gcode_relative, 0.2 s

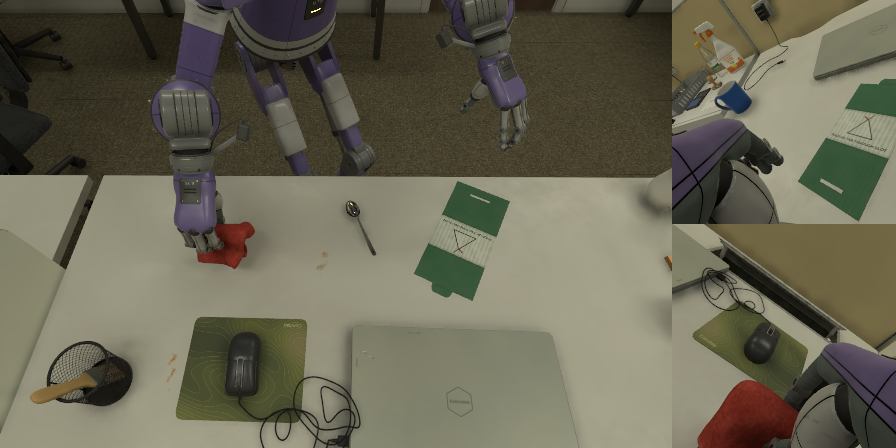R 375 -424 104, 0 0 -100, 81 -58 0, 14, tips 17 29 125, 20 59 126, 4 58 126, -12 53 121. L 465 130 143, 0 0 -100, -100 0 0, 96, tips 15 12 123, 21 -106 124, 4 -106 125, -13 -107 122. Base. Camera 782 -432 718, -43 28 -86, 55 83 -1

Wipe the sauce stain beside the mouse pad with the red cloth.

T1 G91 G1 X18.0 Y41.3 Z0.1 A0.0 B0.1 C3.8 S0.2
